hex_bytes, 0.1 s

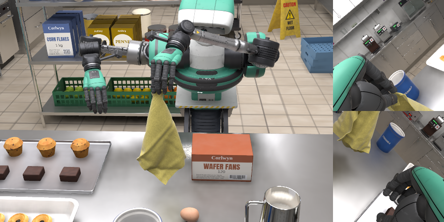R -250 668 1251, 4 98 -18, 24 -19 -95, 30, tips 15 24 124, 21 69 125, 4 69 125, -13 70 122, -27 71 109. L -49 524 1088, -19 88 -43, 36 47 81, 0, tips 14 -38 125, 20 -52 126, 4 -51 125, -12 -47 122, -28 -49 109. Camera 872, -2 48 88, 100 4 0

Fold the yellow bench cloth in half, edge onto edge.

7E879880A8197F1830B188008008008008008008008008008008008008008008008237A77EC8407E67D2FFF800800800800800800800800800800800800800800800
